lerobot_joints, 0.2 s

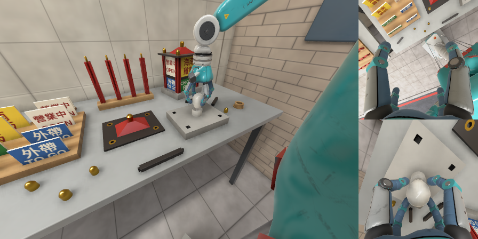R joints 81 85 -106 112 -91 56 -112, 388 -416 100, 1 -1 -100, 90 -44 1, 52, tips 0 -32 123, 32 0 123, 0 33 123, -32 0 123. L joints 120 48 -64 82 -59 115 -19, 399 128 539, 1 0 -100, 0 -100 0, 126, tips 0 73 123, 73 0 123, 0 -73 123, -73 0 123. Torso joints 415. Base. Head -45 35. Camera 139 -62 304, 58 -58 -57, -71 -71 0
{"right_j1.pos": 80.9, "right_j2.pos": 85.1, "right_j3.pos": -105.6, "right_j4.pos": 112.5, "right_j5.pos": -91.5, "right_j6.pos": 55.8, "right_j7.pos": -111.6, "right_grip.pos": 41, "right_thumb_x.pos": 0.0, "right_thumb_y.pos": -32.5, "right_thumb_z.pos": 122.8, "right_index_x.pos": 32.4, "right_index_y.pos": 0.0, "right_index_z.pos": 122.9, "right_middle_x.pos": 0.0, "right_middle_y.pos": 32.6, "right_middle_z.pos": 123.1, "right_ring_x.pos": -32.3, "right_ring_y.pos": 0.0, "right_ring_z.pos": 123.0, "left_j1.pos": 119.8, "left_j2.pos": 47.8, "left_j3.pos": -63.6, "left_j4.pos": 81.6, "left_j5.pos": -58.6, "left_j6.pos": 115.0, "left_j7.pos": -19.4, "left_grip.pos": 100, "left_thumb_x.pos": 0.0, "left_thumb_y.pos": 72.7, "left_thumb_z.pos": 123.1, "left_index_x.pos": 72.8, "left_index_y.pos": 0.0, "left_index_z.pos": 123.1, "left_middle_x.pos": 0.0, "left_middle_y.pos": -72.8, "left_middle_z.pos": 123.1, "left_ring_x.pos": -72.8, "left_ring_y.pos": 0.0, "left_ring_z.pos": 123.1, "t1.pos": 414.7, "forward.pos": 0.0, "left.pos": 0.0, "turn_left.pos": 0.0, "pan.pos": -45.0, "tilt.pos": 35.1}

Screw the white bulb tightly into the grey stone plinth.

{"right_j1.pos": 80.1, "right_j2.pos": 85.1, "right_j3.pos": -104.5, "right_j4.pos": 112.4, "right_j5.pos": -91.7, "right_j6.pos": 56.5, "right_j7.pos": -138.1, "right_grip.pos": 41, "right_thumb_x.pos": 0.0, "right_thumb_y.pos": -32.6, "right_thumb_z.pos": 122.8, "right_index_x.pos": 32.2, "right_index_y.pos": 0.0, "right_index_z.pos": 123.2, "right_middle_x.pos": 0.0, "right_middle_y.pos": 32.7, "right_middle_z.pos": 123.1, "right_ring_x.pos": -32.1, "right_ring_y.pos": 0.0, "right_ring_z.pos": 123.3, "left_j1.pos": 119.7, "left_j2.pos": 47.9, "left_j3.pos": -63.6, "left_j4.pos": 81.6, "left_j5.pos": -58.6, "left_j6.pos": 115.0, "left_j7.pos": -19.4, "left_grip.pos": 100, "left_thumb_x.pos": 0.0, "left_thumb_y.pos": 72.7, "left_thumb_z.pos": 123.1, "left_index_x.pos": 72.8, "left_index_y.pos": 0.0, "left_index_z.pos": 123.1, "left_middle_x.pos": 0.0, "left_middle_y.pos": -72.8, "left_middle_z.pos": 123.1, "left_ring_x.pos": -72.8, "left_ring_y.pos": 0.0, "left_ring_z.pos": 123.1, "t1.pos": 414.7, "forward.pos": 0.0, "left.pos": 0.0, "turn_left.pos": 0.0, "pan.pos": -44.9, "tilt.pos": 35.0}
